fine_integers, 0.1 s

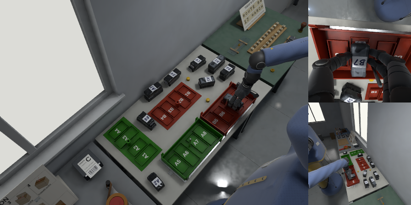R 521 -437 63, 7 6 -100, -12 99 6, 47, tips 0 -35 176, 15 34 178, -15 35 178. Base. Camera 153 425 1402, 44 -31 -84, -64 -76 -6
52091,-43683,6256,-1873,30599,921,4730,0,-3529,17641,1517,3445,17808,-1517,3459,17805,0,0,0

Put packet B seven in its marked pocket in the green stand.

51937,-43608,5886,-1840,30352,1197,3241,0,-2562,17432,1517,2718,17684,-1517,2738,17698,0,0,0
